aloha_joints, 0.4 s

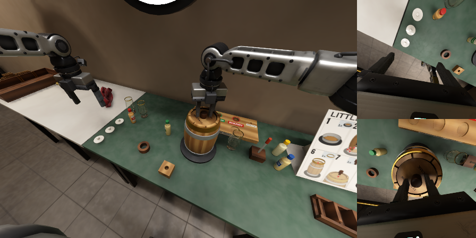R joints 97 14 -96 77 -83 87 52, 493 -30 237, 0 0 -100, 19 -98 0, 40. L joints -48 123 31 78 117 -75 7, 470 451 253, 0 0 -100, 0 -100 0, 110. Torso joints 470. Base. Camera 122 13 548, 72 12 -69, 16 -99 0
[-0.831, 2.152, 0.544, 1.369, 2.033, -1.309, 0.116, 1.00, 1.688, 0.248, -1.671, 1.346, -1.447, 1.524, 0.900, 0.37, 0.470, 0.000, 0.000, 0.000]

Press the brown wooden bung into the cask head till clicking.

[-0.829, 2.152, 0.544, 1.370, 2.033, -1.309, 0.117, 1.00, 1.720, 0.244, -1.690, 1.339, -1.412, 1.522, 0.893, 0.37, 0.470, 0.000, 0.000, 0.000]
